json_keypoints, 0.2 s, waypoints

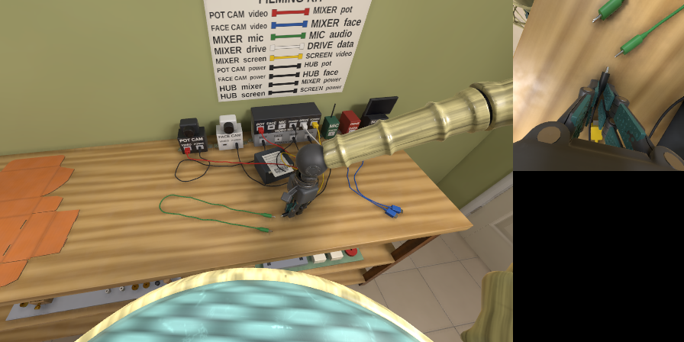R 510 -105 20, -4 8 -100, 89 46 0, 12. Base. Head 3 48. Camera 129 4 635, 67 3 -75, 5 -100 0
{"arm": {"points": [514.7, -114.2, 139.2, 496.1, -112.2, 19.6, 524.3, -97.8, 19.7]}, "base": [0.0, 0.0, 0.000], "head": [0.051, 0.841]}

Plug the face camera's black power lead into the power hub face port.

{"arm": {"points": [519.7, -118.5, 166.0, 506.5, -113.3, 46.4, 524.7, -104.9, 46.4]}, "base": [-0.1, 0.0, 0.000]}
